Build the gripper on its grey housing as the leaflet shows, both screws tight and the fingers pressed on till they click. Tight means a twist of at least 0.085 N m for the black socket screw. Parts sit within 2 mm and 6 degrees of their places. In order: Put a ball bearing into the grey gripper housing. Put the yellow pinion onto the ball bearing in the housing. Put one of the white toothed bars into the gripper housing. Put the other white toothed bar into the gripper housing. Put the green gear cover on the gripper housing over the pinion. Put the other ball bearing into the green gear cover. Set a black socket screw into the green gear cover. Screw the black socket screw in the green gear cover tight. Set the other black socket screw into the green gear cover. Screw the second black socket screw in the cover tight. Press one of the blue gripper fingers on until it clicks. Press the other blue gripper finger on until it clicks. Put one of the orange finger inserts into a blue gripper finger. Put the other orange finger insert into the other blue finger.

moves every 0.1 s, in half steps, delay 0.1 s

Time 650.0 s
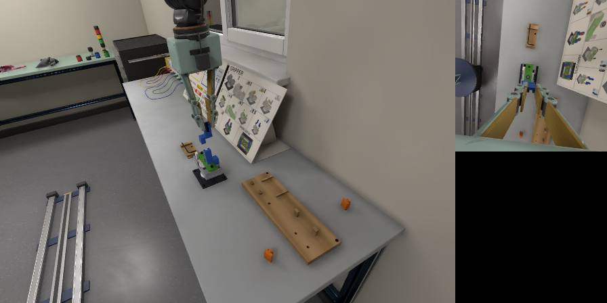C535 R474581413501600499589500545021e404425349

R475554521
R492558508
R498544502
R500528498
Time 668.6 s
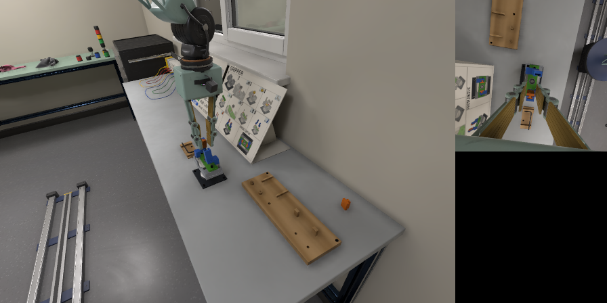C535 R474600412495600497412494454027e413438354

R502474498502496500500
R507468497502490500512
R521474488502474500500
R534490483502456502500
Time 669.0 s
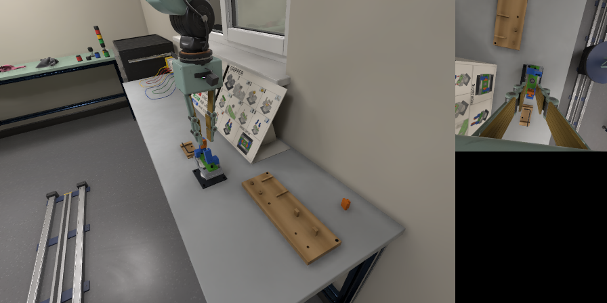C535 R476594411495600498417495445028e412435351

R546504477502444502500
R552508477502436502500
R555512475503434503500
R555514473503434503500
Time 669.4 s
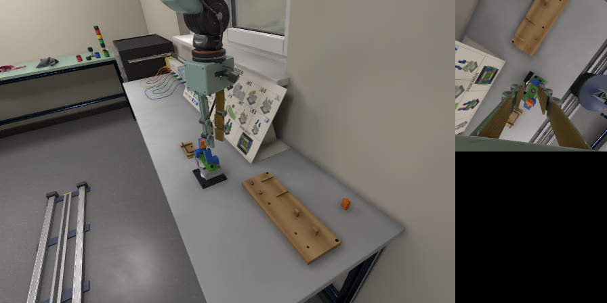C535 R486595406494600497449494414039e419440349

R555512473504432501500
R553512475502432500500
R553512475502434502500
R555512475502434502500
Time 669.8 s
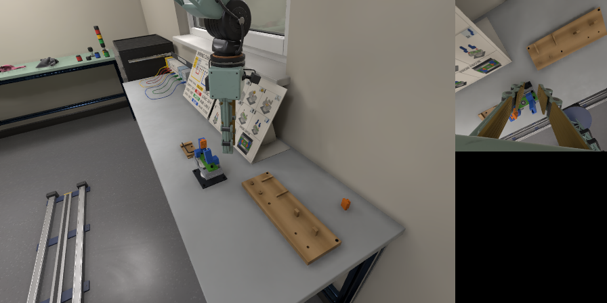C535 R498597401493600496497496400039e426446346

R555512475500432502500
R555512475500432502500
R553512475500434502500
R553514475500434500500
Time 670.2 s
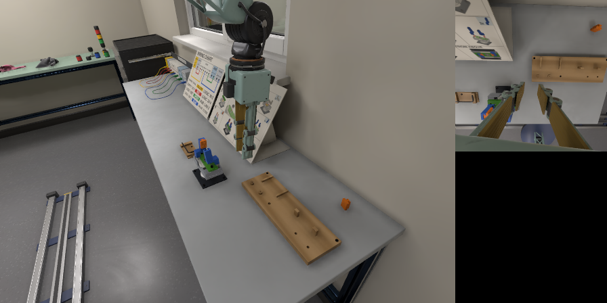C535 R509600395492599493546497411039e432455344

R552512477498434500500
R555512475498432500500
R555512475498432502500
R553512475498434502500
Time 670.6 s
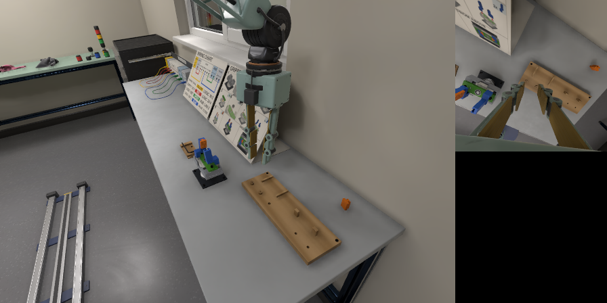C535 R520602390495599489583498444039e438463342

R552514477496434499500
R551514474496432499500
R553512475497432497500
R553512473497434497500
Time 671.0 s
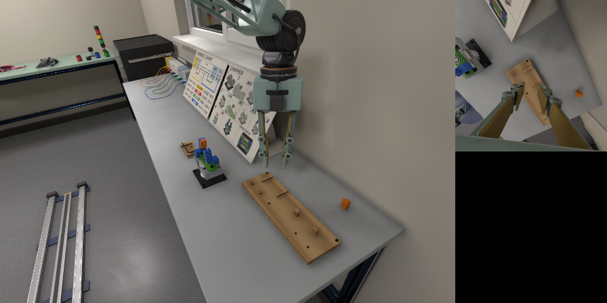C535 R532605384500599486600499491039e442469341

R551512474497434497500
R552512477497434497500
R553510475497432497500
R551510472497432495500
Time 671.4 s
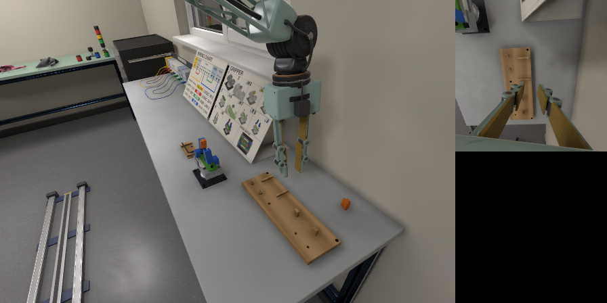C535 R543607379507599485592500540039e445473338

R551514472497434495500
R551512474497432495500
R551512474499432496500
R551512472499434496500
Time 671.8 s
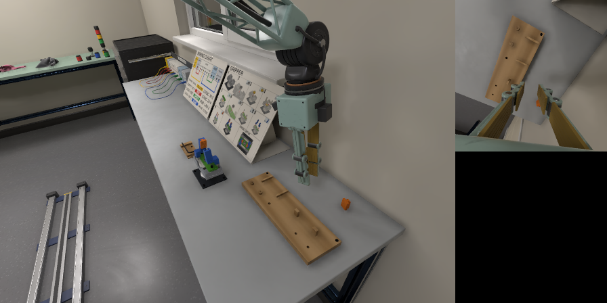C535 R553610373515598488561500579039e448474333

R554510471499434494500
R553512473499432494500
R552510470501434494500
R551512472501436494500
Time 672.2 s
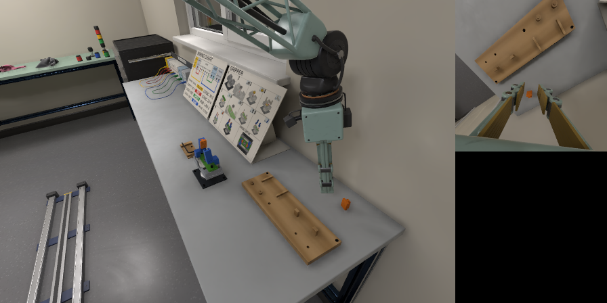C535 R564612367521598496516500599039e452475326

R544516475501444494500
R537522482501454494500
R523530489503472497500
R510532494502488498500
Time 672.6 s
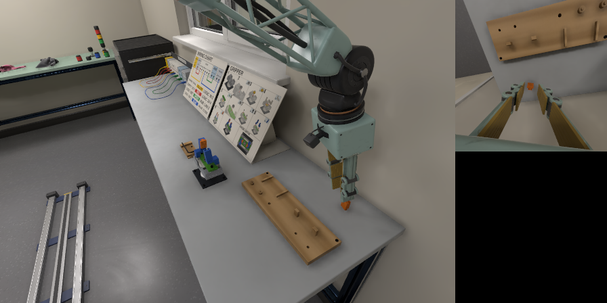C535 R572617363523597504482500598039e456480320

R502524498
R500512500
R500504500
hold
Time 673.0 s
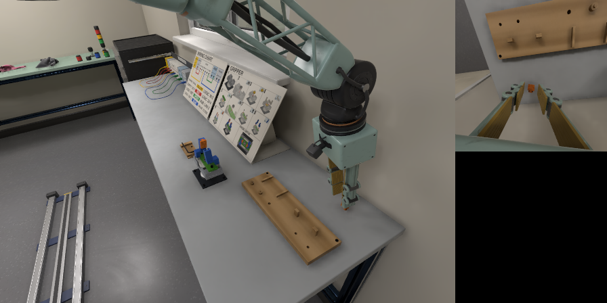C535 R572620363523597505481500598039e457482320

hold
hold
R500508502500502498492
R500516502
R500524502
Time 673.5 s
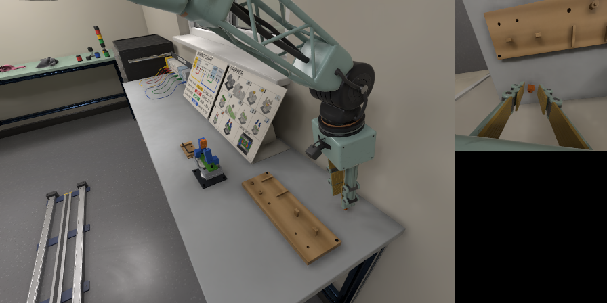C535 R572622363524597505482500598038e457482320

R500526500500502500500
R500526500
R500524500
R500516500
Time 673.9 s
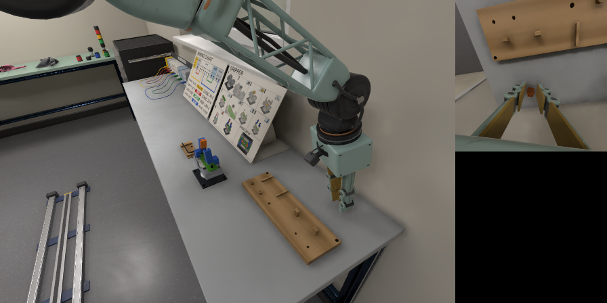C535 R572628363524597504483500599031e458486320

R500510500
hold
hold
hold
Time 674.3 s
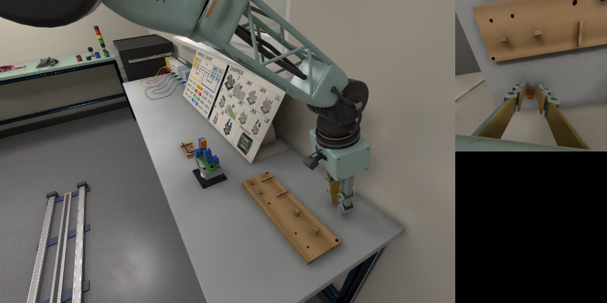C535 R572629363524597504483500599031e458487321

R502500500500500500482
hold
R500500500
hold
hold
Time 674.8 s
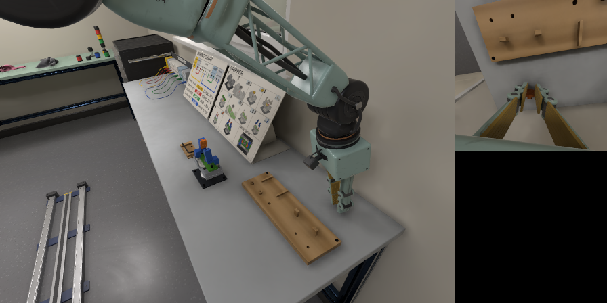C535 R573629363524597504483500599021e458487321

hold
R500494500
R500484500
R500466500
R500448500
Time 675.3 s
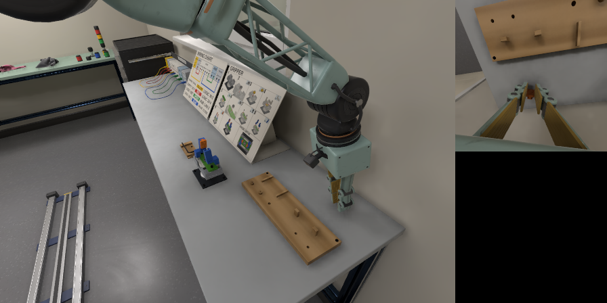C535 R573624363525597505483500599021e457484320

R500426500
R500410500
R500396500
R500394500
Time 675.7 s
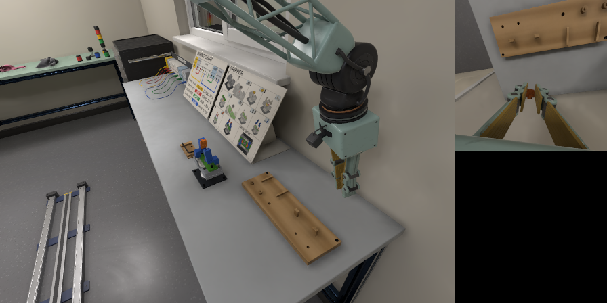C535 R573607363525597505483500599021e454472319

R496398501500502502500
R489406506500504502500
R466430515500512502500
R439458525500522502500
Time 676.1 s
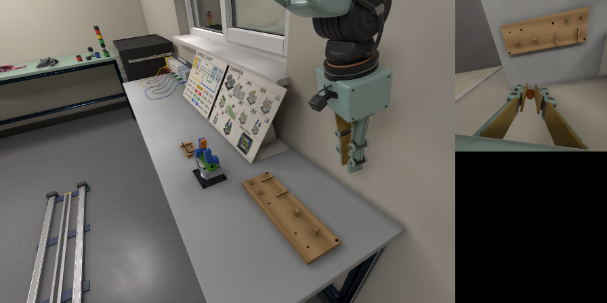C535 R569588364525597505487499599021e449459318

R418482537498530502500
R407494541498534502500
R400500544499536504500
R400500544499536504500
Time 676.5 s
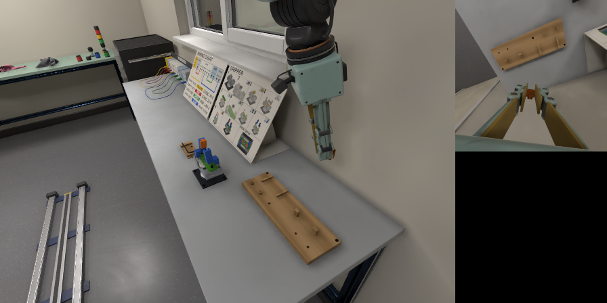C535 R551586373526597499511498599021e438445326

R400498544499536504500
R400500544499536504500
R400502544501536504500
R402500544501536504500
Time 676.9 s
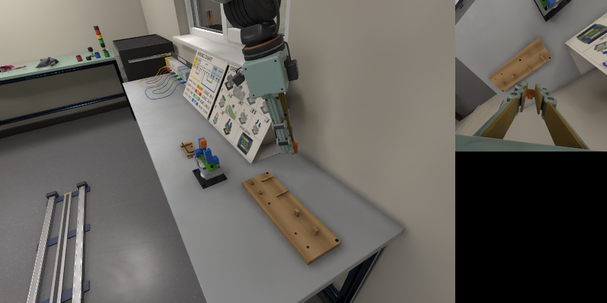C535 R530585382525597494536496593021e426437334

R403500542499536504500
R402500544499536504500
R400500544499536504500
R400502544499536504500
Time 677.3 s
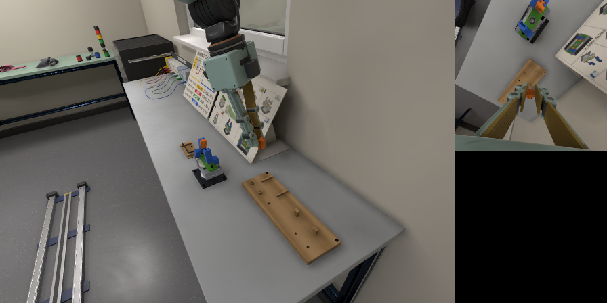C535 R506585392523597488562495578021e416431343

R402502544502536502500
R403500542502536502500
R403500542501536504500
R405502542499534504500
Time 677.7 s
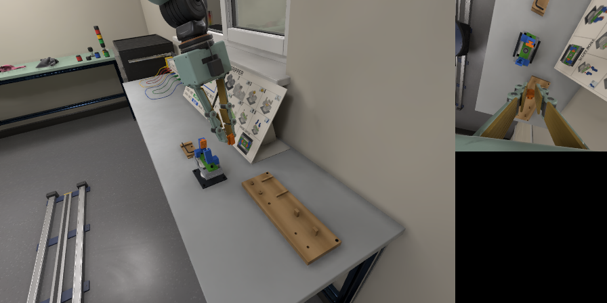C535 R488585400520597484578494562021e406428351

R416508539499530504500
R430514532500526502500
R457526519501516504500
R482530508501508504500
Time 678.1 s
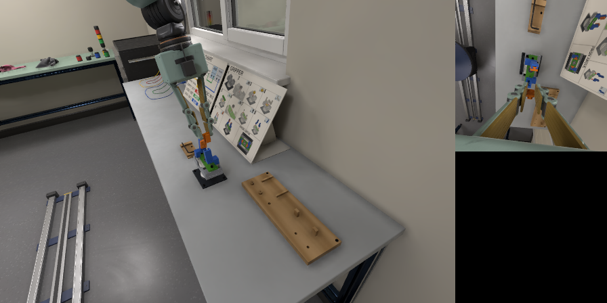C535 R473588407517597481588494547021e400428357

R498524502
R500514500
hold
hold
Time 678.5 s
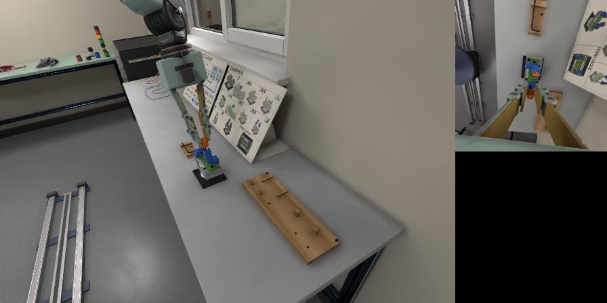C535 R473591407515597481589495545021e401431358

hold
hold
R500504500
R500506500498500498500
R500508500
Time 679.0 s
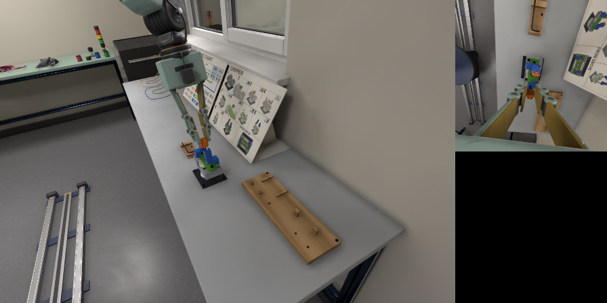C535 R473592407515597481589495546021e401431358

R498510500
R500512500500500498500
R502512502
R502510502
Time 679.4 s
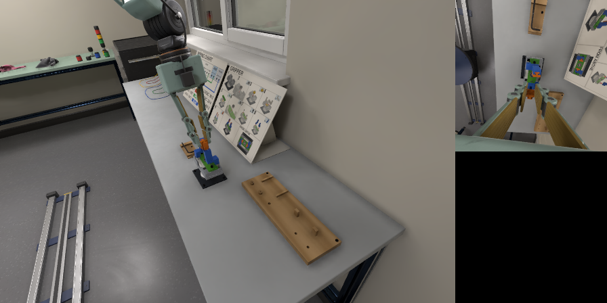C535 R473594407516597481589494546021e401432359

R500512500
R500512500
R500512500
R500512500
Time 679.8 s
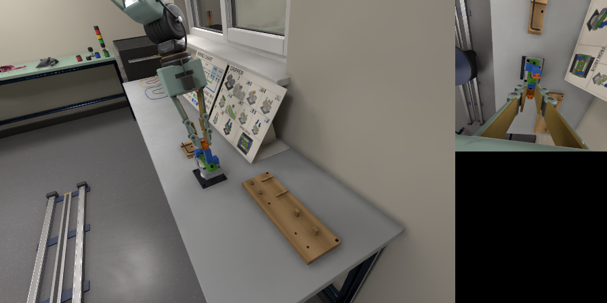C535 R473597407517597481589494546021e402433360

R500512500
R502510500
R502510500
R500510500
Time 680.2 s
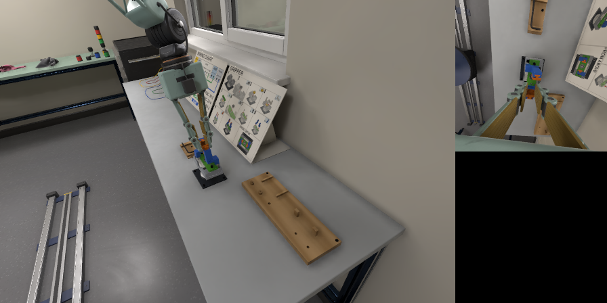C535 R473599407516597480589494546021e402435361

R500512502
R500510502
hold
R500502500
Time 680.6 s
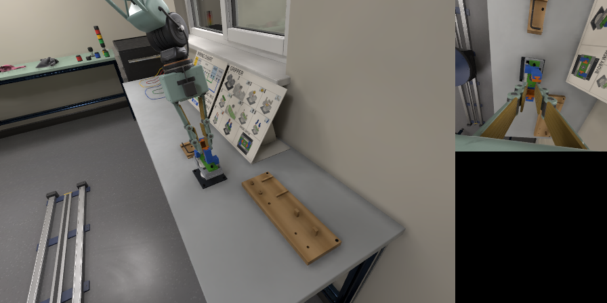C535 R473601407517597481589494546021e403436361

hold
hold
R500500500500500500510
R500502500500500500506
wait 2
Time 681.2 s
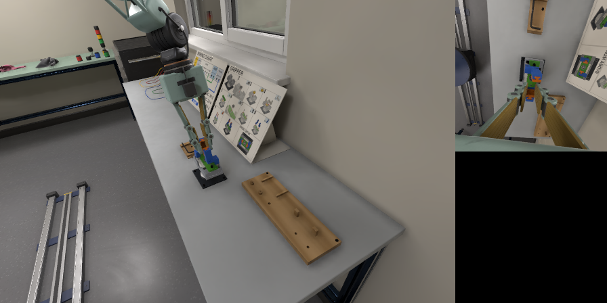C535 R473601407517597481589494546026e403436362

R500496500
R500492500
R500482500
R500470500
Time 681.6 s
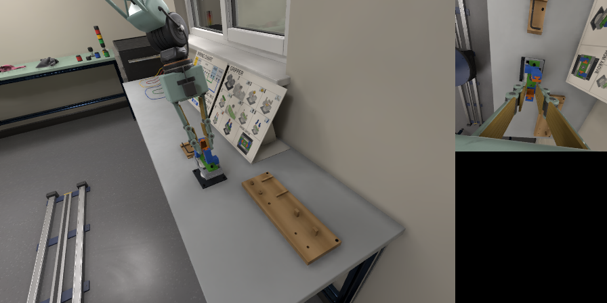C535 R473600407517597481589494546027e402435361

R500454500505500505533
R500440500512500511500
R500430498517500516500
R500422500522500521500
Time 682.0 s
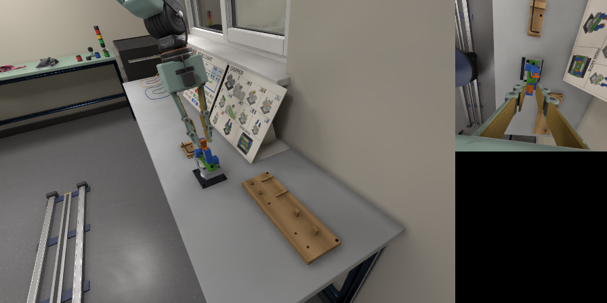C535 R473590408513598486589495545039e402427354

R500430500522500521500
R502450500517500516500
R500474502510500510500
R500492500505500507500
